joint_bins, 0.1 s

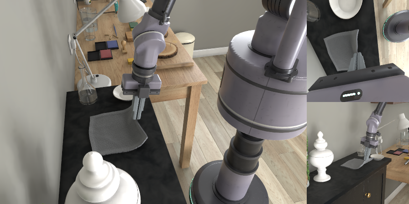R joints -52 47 109 -8 17 95, 333 379 962, 12 13 -98, -69 -71 -17, 3. Torso joints 281. Camera -26 846 1498, 41 -65 -64, -85 -53 0

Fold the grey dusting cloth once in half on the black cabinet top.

128 128 128 128 128 128 1 128
